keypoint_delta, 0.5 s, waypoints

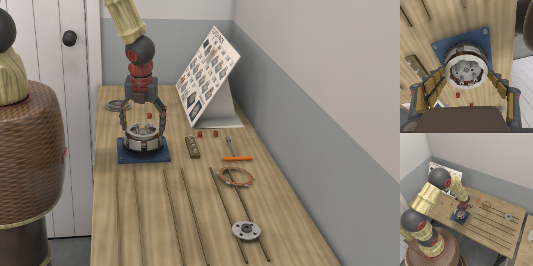R -139 640 1329, 1 97 26, -100 -1 5, 101. Base. Camera 1544, 3 44 90, 100 -6 0

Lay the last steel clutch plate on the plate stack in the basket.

R500503499512500499488500502 B500500500
